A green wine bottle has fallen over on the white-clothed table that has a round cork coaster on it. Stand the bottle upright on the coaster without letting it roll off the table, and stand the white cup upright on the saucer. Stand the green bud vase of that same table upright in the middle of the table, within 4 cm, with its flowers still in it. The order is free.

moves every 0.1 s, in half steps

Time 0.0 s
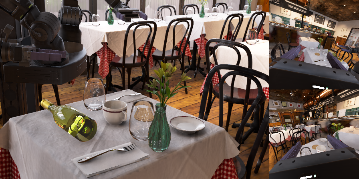C519 R439567532600507507508486401110e348506585 L500550672530507405405501470110e414496755

hold
R506506492500500504500
R514516480500500509500
R527532467503502517500
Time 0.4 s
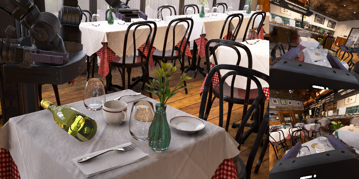C519 R441569530599510507508486401110e349506583 L500550672530507405405501470110e414496755

R541546453505502527500
R551554456504502533500
R554556466503504535500
R556556476503504535500
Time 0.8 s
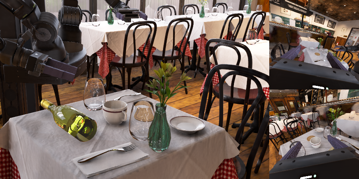C519 R453582520594535506510493401110e359502572 L500550672530507405405501470110e414496755

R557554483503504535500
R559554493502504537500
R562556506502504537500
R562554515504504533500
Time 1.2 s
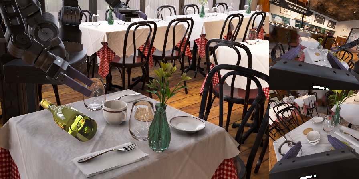C519 R466594520581558506509498400110e375495565 L500550672531507405405501469110e413496755

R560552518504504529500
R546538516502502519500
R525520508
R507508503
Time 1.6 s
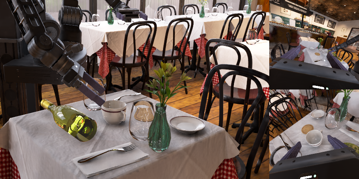C519 R475602522574567506508500400110e385495560 L501550672530507405405501470110e414496755

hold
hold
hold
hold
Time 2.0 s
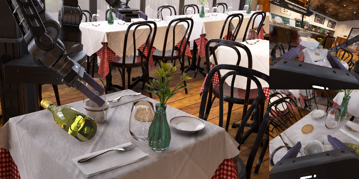C519 R475602522574567506508500400110e385495560 L500550672530507405405501470110e414496755

hold
R500498500
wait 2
R499496502499500502500
R496490498494496504500
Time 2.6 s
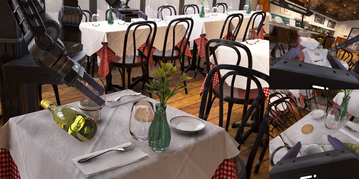C519 R475601522574567506508500400110e385494561 L500550672530507405405501470110e414496755

R495484497490492506500
R492474494485488513500e542466538
R490468493480484519500e532466544
R487468496479480521500e516476537
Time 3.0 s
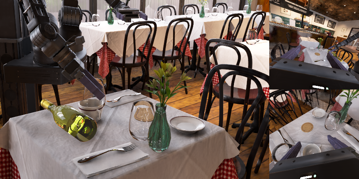C519 R473596521567574504517490402110e392488568 L501550672530507405405501470110e413496755

R486470493481476520500
R487476496485474522500
R488480497488472521500
R487488498491470518500
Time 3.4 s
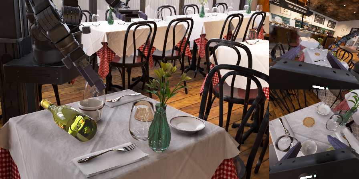C519 R470591520555584505536483408110e394485572 L500550672530507405405501470110e414496755

R487494500494470517500
R488500501497468516500
R490506502499466515500
R490512502502466514500
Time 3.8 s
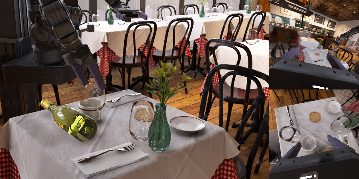C519 R468591520539591515562486423110e403485571 L500550672530507405405501470110e414496755

R489514504503466512500
R489516504505466509500
R489518504505464507500
R489522504504464506500
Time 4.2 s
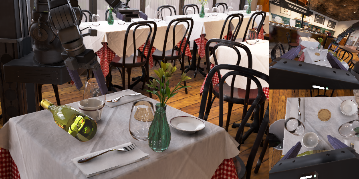C519 R465595520526593527581494442110e421487569 L501550672530507405405501469110e414496755

R489522504504466506500
R489522504505466507500
R489522504506466505500
R492518503504474502500
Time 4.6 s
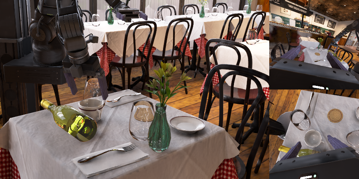C519 R463600521514592536594499466110e432493565 L501550672530507405405501470110e414496755

R493510501502482501500
R495504502
hold
R499498502500500500500
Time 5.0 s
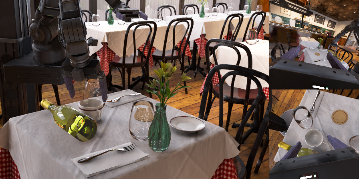C519 R462602521510592538596500473110e434495564 L501550672530507405405501470110e414496755

hold
R499502502
R498512504
R500526509
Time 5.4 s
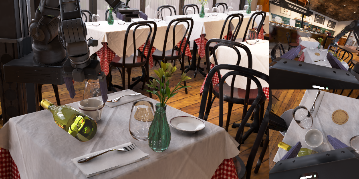C519 R463603522510592538596500473110e434495564 L501550672530507405405501470110e414496755

R503546517
R504560524
R502554523
R503540517
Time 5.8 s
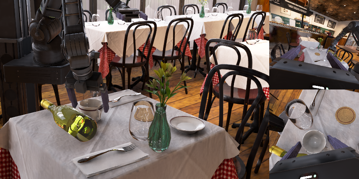C519 R464615526510592538596500473110e438498563 L501550672530507405405501470110e414496755

R502526510
R501514507
hold
hold
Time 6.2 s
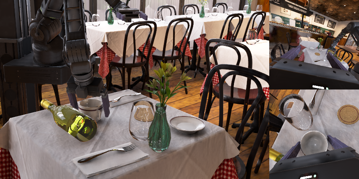C519 R464619527510592538596500473110e439500562 L501550672530507405405501470110e414496755

hold
R499498502500500500464
hold
hold
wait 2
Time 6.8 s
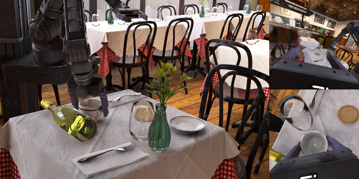C519 R464618528510592538596500473099e439499562 L501550672530507405405501470110e414496755

hold
hold
hold
R498494499
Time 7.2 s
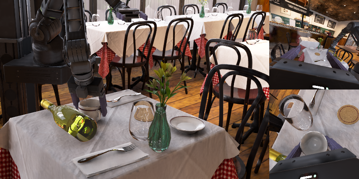C519 R464618528510592538596500473089e439499562 L501550672530507405405501470110e414496755

R498484499
R499470502
R499460502
R497464501
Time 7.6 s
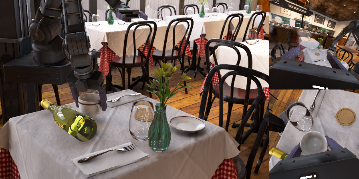C519 R464612527510592537596500473089e437497564 L501550672530507405405501470110e414496755

hold
hold
R500498500
hold
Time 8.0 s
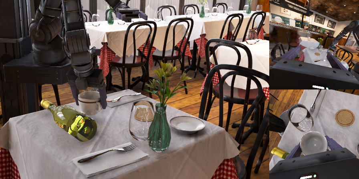C519 R464611527510592538596500473089e436496565 L501550672530507405405501470110e414496755

R502488501
R507472499500502500500
R521452497500512500500
R541432493500524500500
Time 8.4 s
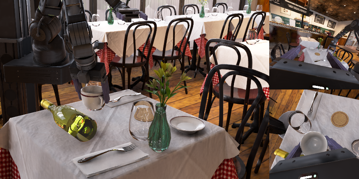C519 R468604527512592537594501467089e434494566 L501550672530507405405501470110e414496755

R551424491500532500500
R555426491501534498500
R555430491501534498500
R556434490498534499500
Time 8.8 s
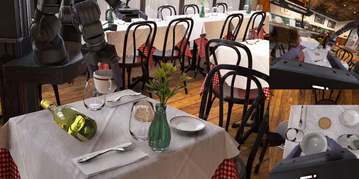C519 R479589525521592533584500446089e429490570 L501550672530507405405501470110e414496755

R561446490498534499500
R567460490501534498500
R572474488501534498500e532508511
R574488485500534500500
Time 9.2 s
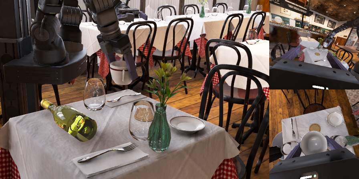C519 R496580522529592526565501424089e433490572 L501550672530507405405501470110e414496755

R576494486498534499500
R574496485499536497500
R573496487499536497500
R572498484498534499500
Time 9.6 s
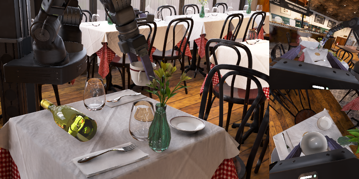C519 R513580519535592517542501409089e442494574 L501550672530507405405501470110e414496755

R574500485498534499500
R574504485499534497500
R571512486499534497500
R568526484498534499500
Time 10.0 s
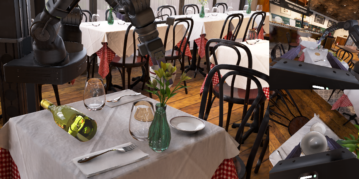C519 R528582516538592508520501402089e452500576 L501550672530507405405501470110e413496755

R565540485498536499500
R560552487499536497500
R558560486499534497500
R556566485500534500500
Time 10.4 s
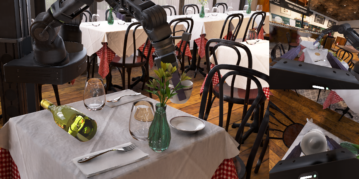C519 R544595512539592497489501401089e462510577 L501550672530507405405501469110e413496755

R548566488500530500500
R535560492498522499500
R518546495498514499500 L497498501
R506526496
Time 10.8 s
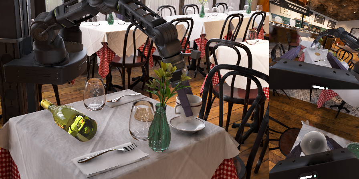C519 R551607511538592491475501403089e469522577 L501550672530507405405501470110e413496755

R501510498
hold
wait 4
R496496500
hold
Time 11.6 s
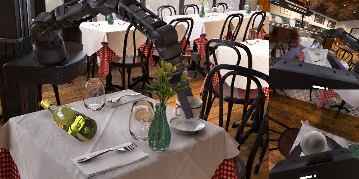C519 R551608510538592491475500403089e470522577 L501550672530507405405501470110e413496755

hold
hold
R498502499
R498508499
R497518501
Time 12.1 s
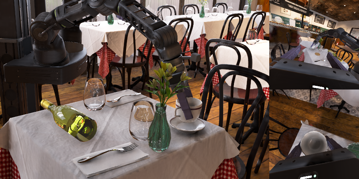C519 R551609510538592491475500403089e470523576 L501550672530507405405501470110e413496755

R499524502498500499500
R500524500
R497518501
R497510501
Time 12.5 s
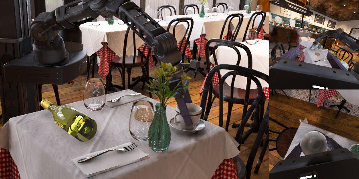C519 R551615510538592490475500403089e471525576 L501550672530507405405501470110e413496755

R497506501500500500522
hold
hold
hold
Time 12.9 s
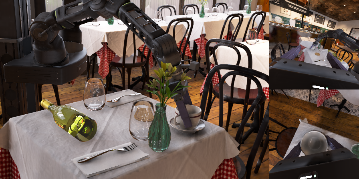C519 R551616510538592490475500403099e471525576 L501550672530507405405501470110e413496755

R499500502
hold
hold
hold
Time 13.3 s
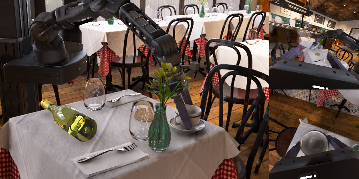C519 R551616510538592490475500403110e471526576 L501550672530507405405501470110e413496755

R493486501
R486470502e497480512
R475442506
R463420508498500499500
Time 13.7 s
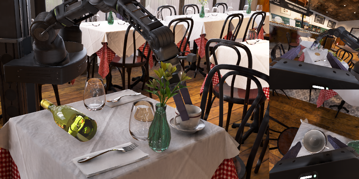C519 R547607511538592490475499403110e469520578 L501550672530507405405501470110e414496755

R454414509490506493500
R447422508481514484500
R440440509478518481500
R436456509476518481496
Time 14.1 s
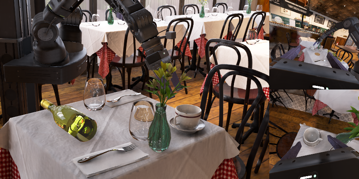C519 R535592513547584473465490407110e457499588 L501550672530507405405501470110e414496755

R433464505477518480500
R428470503479518479500
R416482495481520480500
R408490488485520481500
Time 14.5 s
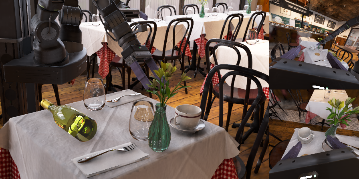C519 R518587513554570453449483415106e433485585 L501550672530507405405501470110e414496755

R401492488489520481500
R400494487494518484500
R399496489501516489500
R395500491505516494500
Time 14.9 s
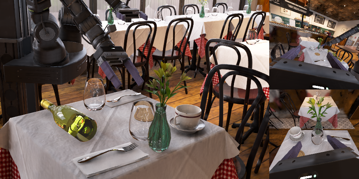C519 R499586511555563445438486423106e404485571 L501550672530507405405501470110e414496755

R393502490511514496500
R394502489512514499500
R396506485514512503500
R397514479516512503500
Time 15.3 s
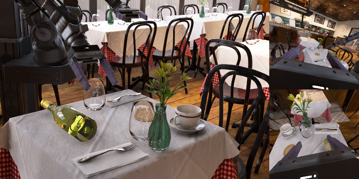C519 R475586508550567445430493428106e379490571 L500550672530507405405501470110e414496755

R400520473518512504500e470492548
R405526472519510507500e506478547
R422532473515508505500e529476527
R442536478510506503500
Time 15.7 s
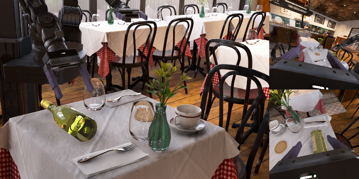C519 R453593502543575451425500434106e378486580 L501550672530507405405501470110e414496755

R465528485505504503500
R484516492
R496508500
R499502502
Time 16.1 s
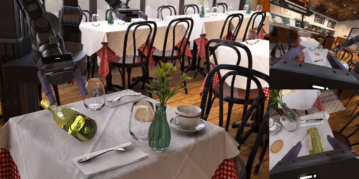C519 R450596501542576451424500435106e378487578 L501550672530507405405501470110e414496755

hold
hold
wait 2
R500500500
R503500499
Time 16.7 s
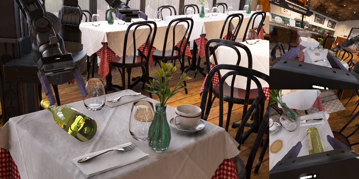C519 R450597501542576451424500435106e378487578 L501550672530507405405501470110e414496755

hold
hold
R499500502
hold
R499508502
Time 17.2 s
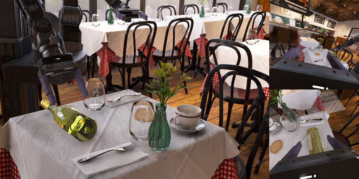C519 R450597501542576451424500435106e378487578 L501550672530507405405501470110e414496755

R499524502
R499548502
R499572502
R501580503
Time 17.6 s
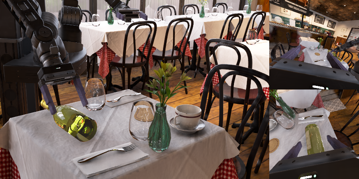C519 R450607501542576451424500435106e368498566 L500550672530507405405501470110e414496755

R501574503
R500556504
R500532504
R499514502
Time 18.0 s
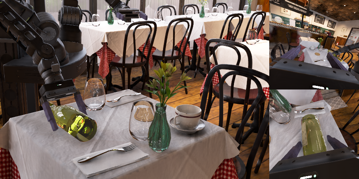C519 R450620501542576451424500435106e361513556 L500550672530507405405501470110e414496755

hold
hold
R500498500502500501460
R500498500502500501460
